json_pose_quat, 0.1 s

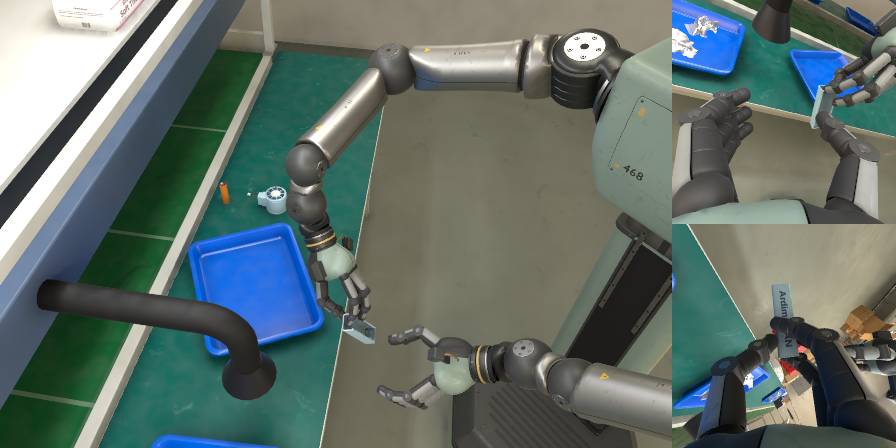R 550 -265 158, 1 65 -76, -61 61 51, 19, tips 0 -15 144, 23 -5 143, 0 21 147, -23 0 145. L 564 -116 189, 53 -69 -50, -66 -70 27, 75, tips 0 47 145, 23 -46 147, 0 -46 147, -23 -46 147. Camera 940 223 1081, -40 -55 -73, -81 58 1
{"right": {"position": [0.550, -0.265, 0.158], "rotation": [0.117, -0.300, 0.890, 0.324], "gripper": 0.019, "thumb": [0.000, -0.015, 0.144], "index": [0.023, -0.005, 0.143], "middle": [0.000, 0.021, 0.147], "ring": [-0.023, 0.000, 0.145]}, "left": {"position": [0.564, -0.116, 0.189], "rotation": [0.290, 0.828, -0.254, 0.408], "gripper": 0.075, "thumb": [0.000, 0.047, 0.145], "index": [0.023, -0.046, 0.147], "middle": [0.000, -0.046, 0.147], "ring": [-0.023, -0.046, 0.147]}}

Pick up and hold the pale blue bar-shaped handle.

{"right": {"position": [0.573, -0.243, 0.169], "rotation": [0.079, -0.220, 0.891, 0.388], "gripper": 0.004, "thumb": [0.000, -0.004, 0.138], "middle": [0.000, 0.006, 0.142], "ring": [-0.023, -0.005, 0.142]}, "left": {"position": [0.565, -0.116, 0.188], "gripper": 0.076, "thumb": [0.000, 0.048, 0.145]}}
